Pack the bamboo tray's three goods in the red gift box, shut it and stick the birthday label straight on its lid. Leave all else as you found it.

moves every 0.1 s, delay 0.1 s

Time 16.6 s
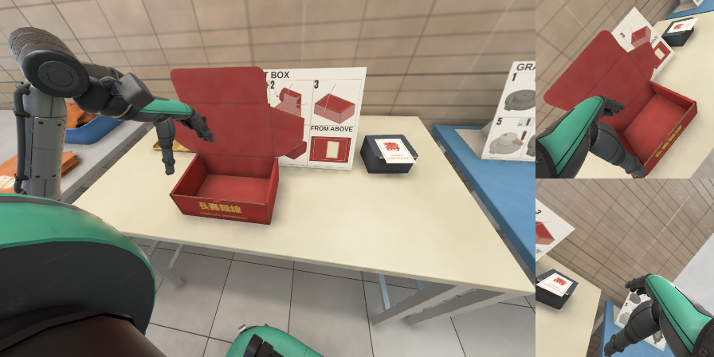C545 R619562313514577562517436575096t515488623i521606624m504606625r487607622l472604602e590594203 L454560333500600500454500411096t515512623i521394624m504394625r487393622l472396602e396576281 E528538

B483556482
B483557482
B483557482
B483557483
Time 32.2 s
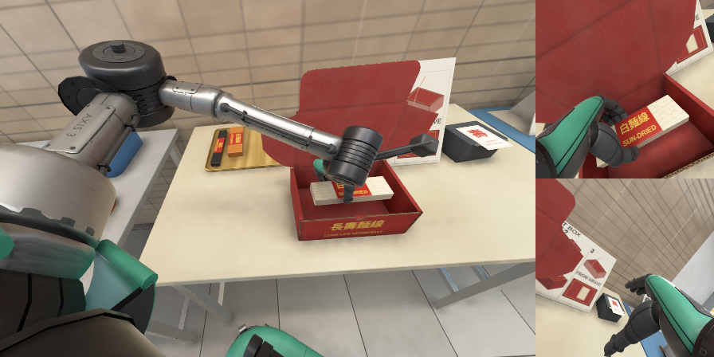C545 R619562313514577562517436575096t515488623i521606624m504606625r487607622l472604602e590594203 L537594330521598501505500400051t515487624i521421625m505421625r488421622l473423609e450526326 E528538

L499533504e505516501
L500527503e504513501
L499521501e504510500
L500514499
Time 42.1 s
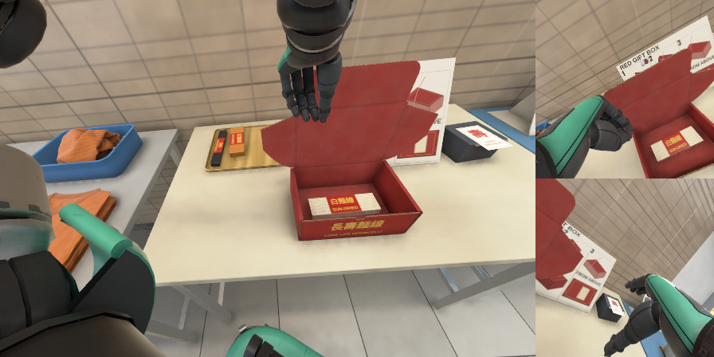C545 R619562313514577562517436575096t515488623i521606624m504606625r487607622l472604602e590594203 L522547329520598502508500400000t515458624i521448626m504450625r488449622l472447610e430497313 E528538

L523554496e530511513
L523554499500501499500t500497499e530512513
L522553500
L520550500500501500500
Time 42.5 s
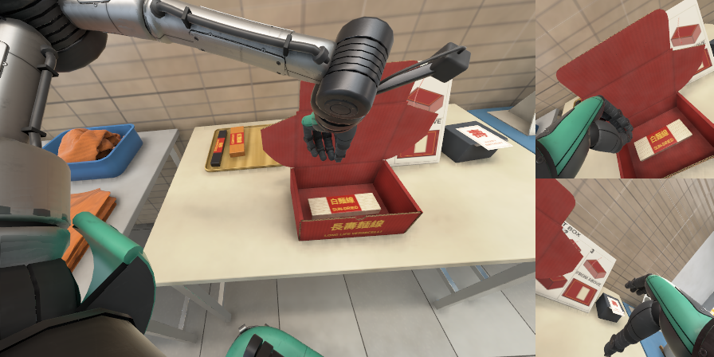C545 R619562313514577562517436575096t515488623i521606624m504606625r487607622l472604602e590594203 L532569328521598501507500400000t515459624i521449625m505450625r488449622l472447610e443502319 E528538

L516540500500501500500
L512528500500501499500
L506514500
hold
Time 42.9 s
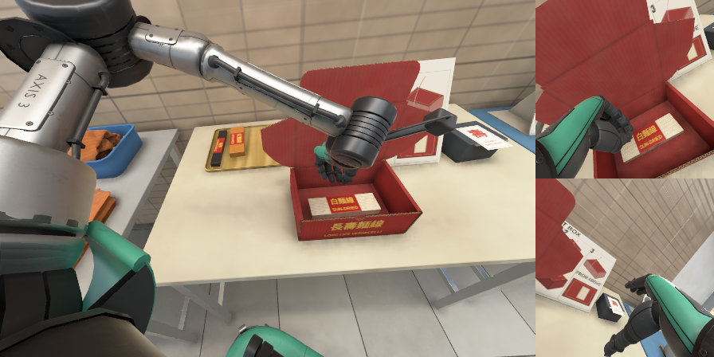C545 R619562313514577562517436575096t515488623i521606624m504606625r487607622l472604602e590594203 L537582328521598501506499400000t515459624i521449625m505450625r488449622l472447610e450508321 E528538

hold
hold
L485501498500495500500r500499500e491497499
L469503497500490500500t500506501i500493502m499491502r499491501l498492502e483496498
L454504496500485500500t500523502i501480502m499474503r499478502l497478502
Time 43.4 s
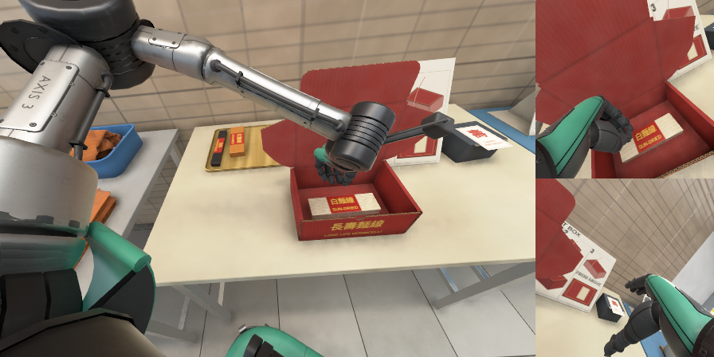C545 R619562313514577562517436575096t515488623i521606624m504606625r487607622l472604602e590594203 L533582327521598502510500400000t515459624i521448626m504450625r488449622l472447610e447507321 E528538

L447503497501482500500t500533501i500466500m500465501r500468500l500468500
L444504500500481500500t500527499i499474498m500475498r501477499l502475498
L444503505500481501500t500515499i499484498m500486498l502486497e461505494
L445502511500481501500m500495499r500493499l501495498e459506491
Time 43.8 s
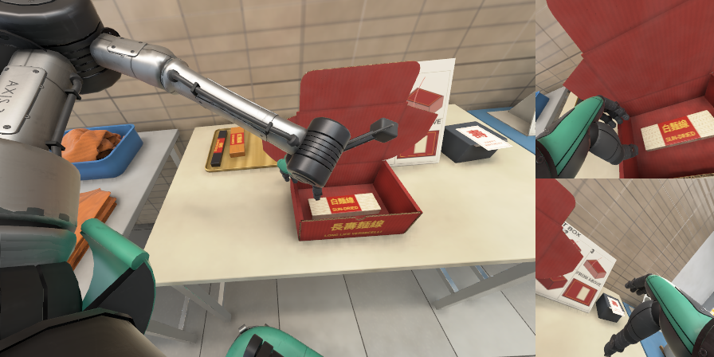C545 R619562313514577563517436575096t515488623i521606624m504606625r487607622l472604602e590594203 L512584327520598507534500406059t515490625i521416626m504416626r488417623l472414610e432509320 E528538

L447501517500481501500e457510489
L449501523500481501500e458512487
L452500529500481500500e460520486
L457499535500482500500e466524487
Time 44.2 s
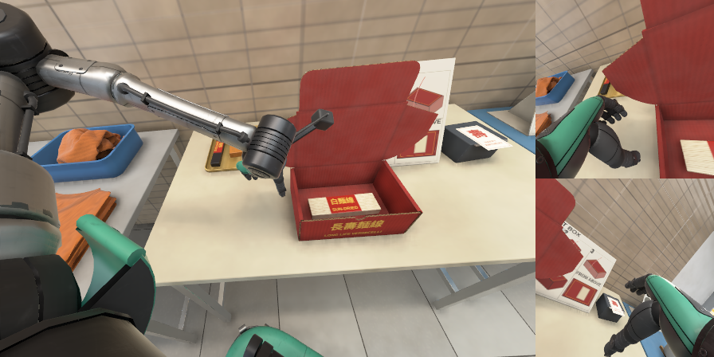C545 R619562313514577563517436575096t515488623i521606624m504606625r487607622l472604602e590594203 L491585334518598512557500418066t515494625i521413626m504412625r487412622l473414610e415514314 E528538

L461500540500482501500
L466500545500482501500
L471500547500483501500
L475499550501483500500
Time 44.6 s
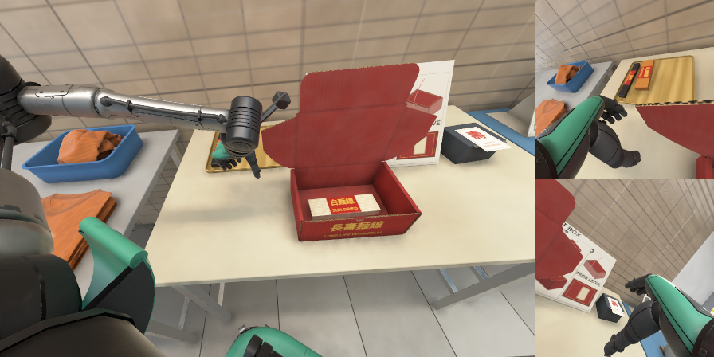C545 R619563313514577563517436575096t515488623i521606624m504606625r487607622l472604602e590594203 L475585352514598515576499435066t515494625i521413626m504412625r487412622l473414610e407521311 E528538

L479500552501483500500e510497506
L482501553501483500500e519494511
L485501554501482501500e525493514
L488501554501482500500
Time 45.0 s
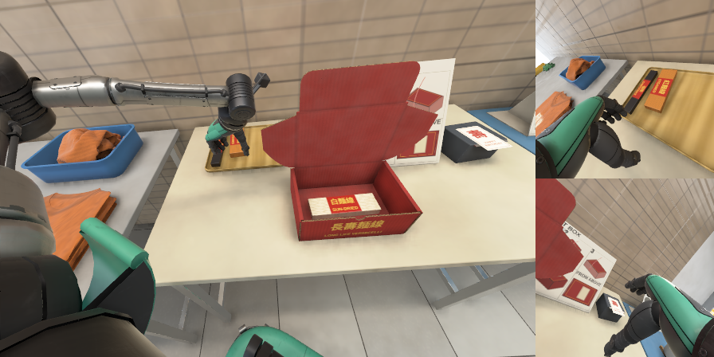C545 R619562313514577562517436575096t515488623i521606624m504606625r487607622l472604602e590594203 L466585372510598518589499455066t515494625i521413626m504412625r487412622l473414610e413519315 E528538

L491503553501481500500
L493504550501481500500
L495505546501481500500
L497505541501481500500
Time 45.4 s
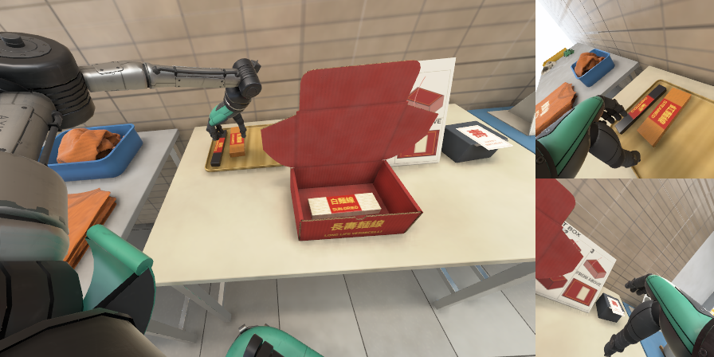C545 R619562313514577562517436575096t515488623i521606624m504606625r487607622l472604602e590594203 L461587393504598519598500480066t515494625i521413626m504412625r487412622l473414610e428520322 E528538

L498506536501481500500
L498506530501482500500
L499505523501484500500
L500503513501490500500
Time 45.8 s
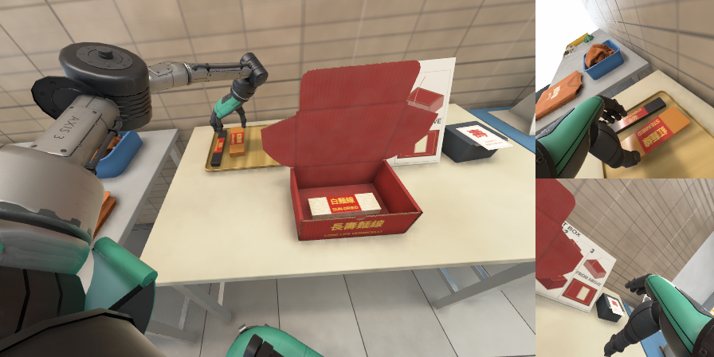C545 R619562313514577562517436575096t515488623i521606624m504606625r487607622l472604602e590594203 L459590407499598520600500507066t515494625i521413626m504412625r487412622l473414610e448528326 E528538

hold
L501499501
hold
hold
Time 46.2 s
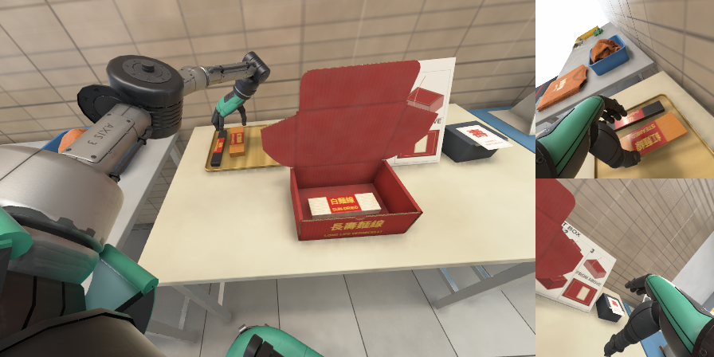C545 R619562313514577562517436575096t515488623i521606624m504606625r487607622l472604602e590594203 L459590410498598520599500513066t515494625i521413626m504412625r487412622l473414610e452530326 E528538

hold
hold
L500515500
L500530500
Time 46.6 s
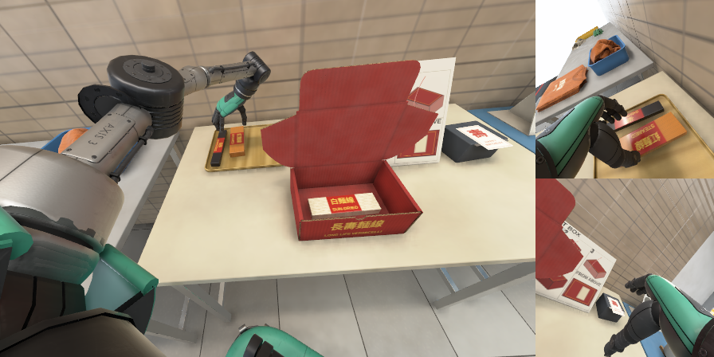C545 R619562313514577562517436575096t515488623i521606624m504606625r487607622l472604602e590594203 L459591410498598520599500512066t515494625i521413626m504412625r487412622l473414610e452531326 E528538

L501538500
L501534500
L501528500
L501522500
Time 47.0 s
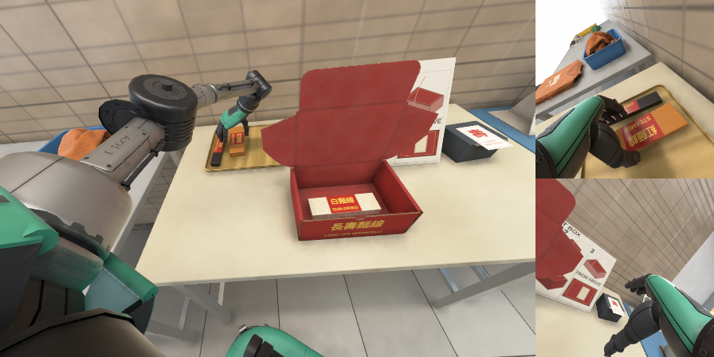C545 R619562313514577562517436575096t515488623i521606624m504606625r487607622l472604602e590594203 L459605409497598520599500513066t515494625i521413626m504412625r487412622l473414610e456539326 E528538

L501512500
L500505499
hold
hold
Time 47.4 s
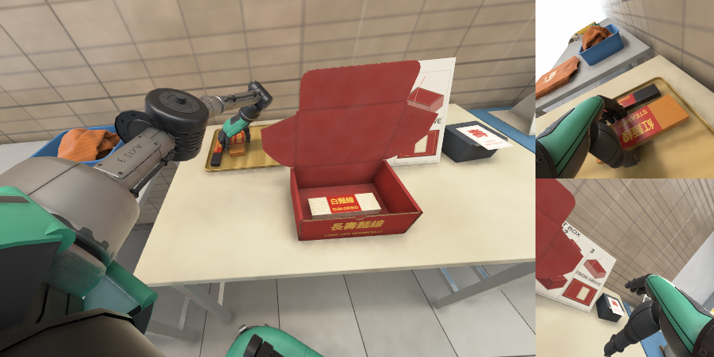C545 R619562313514577562517436575096t515488623i521606624m504606625r487607622l472604602e590594203 L459610410497598520599500512066t515494625i521413626m504412625r487412622l473414610e457541326 E528538

Lt500498500i500502500m500503500r500502500l500498499
Lt500496500i500504500m500505500r500505500l499500499
Li500504500m500505500l499500499
Lt500496500i500505500m500505500r500505500l499498499
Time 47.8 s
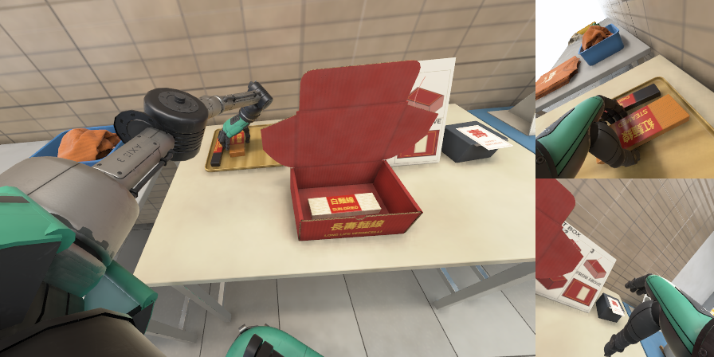C545 R619562313514577562517436575096t515488623i521606624m504606625r487607622l472604602e590594203 L459610410497598520599500512059t515491625i521416626m504417626r487416622l473417611e457541326 E528538

Lt500496500i500505500m500505500r500505500l499497498
Li500505500m500505500r500505500l499497498
Lt500501500i500500499m500501500r500505500l499492498
Lt500492499i500503499m500501499r500504500
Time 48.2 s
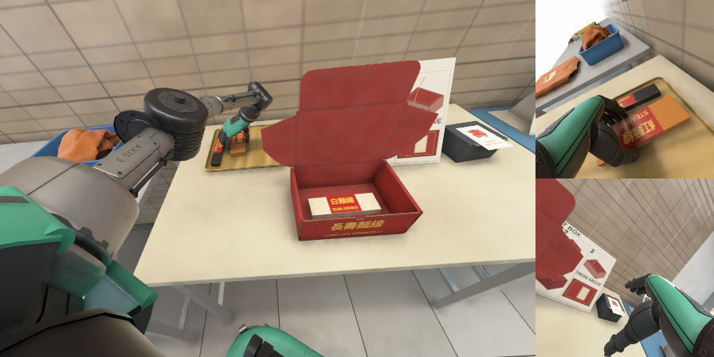C545 R619562313514577562517436575096t515488623i521606624m504606625r487607622l472604602e590594203 L459610410497598520599500512054t515490625i521420625m504421626r487421622l473416611e457541326 E528538

Lt501483498i500507499m500503499r500502499l499494498
Lt501477496i500510499m500506498r500502499l500499500
L499497500m500506499r500503499
L499484500t501477496i500513499m500508499l500502501e495486501
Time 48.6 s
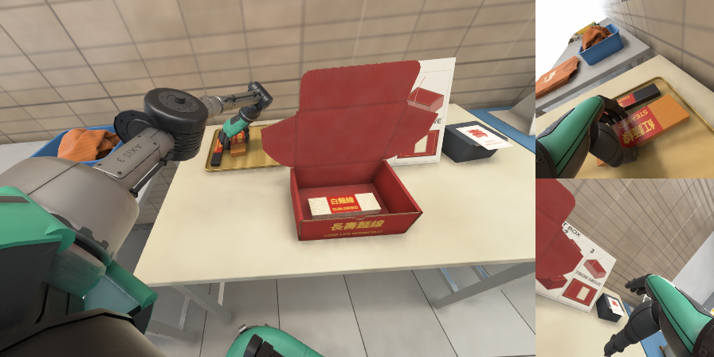C545 R619562313514577562517436575096t515488623i521606624m504606625r487607622l472604602e590594203 L459610409497598520599500512051t515487624i521421625m504421625r487421622l472410609e457541326 E528538

L500469500l500501500
L502455499501504500500
L506450496500509500500l500499500
L510447491500515500500
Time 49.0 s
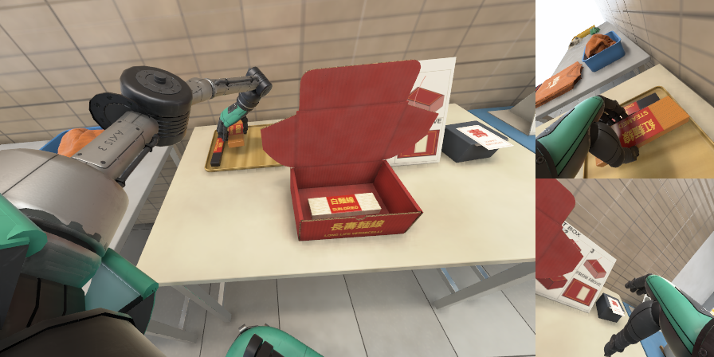C545 R619562313514577562517436575096t515488623i521606624m504606625r487607622l472604602e590594203 L461594409499598521600500506051t516487624i521421625m504421625r487421621l473414610e450530326 E528538

L515449486500519500500e468461494
L518450481500520500500
L520450478499520500500
L520451475499520500500
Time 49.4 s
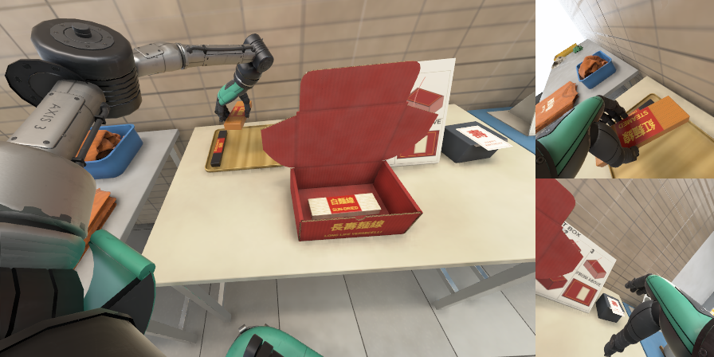C545 R619562313514577562517436575096t515488623i521606624m504606625r487607622l472604602e590594203 L468574403505598520598500479051t516487624i521421625m504421625r487421621l473412610e437516323 E528538

L521452473500521500500
L521454471500521500500t500478496e480479488
L522455469499520500500e483480487
L522456467499520500500
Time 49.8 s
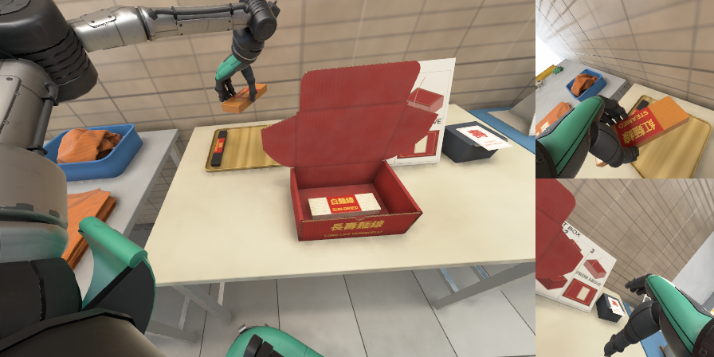C545 R619562313514577562517436575096t515488623i521606624m504606625r487607622l472604602e590594203 L478555391510598518587500452051t516487624i521421625m504421625r487421621l473412610e428507318 E528538

L523457466499520500500
L523459464500520500500
L523460463500520500500
L524462461499520500500e493486489
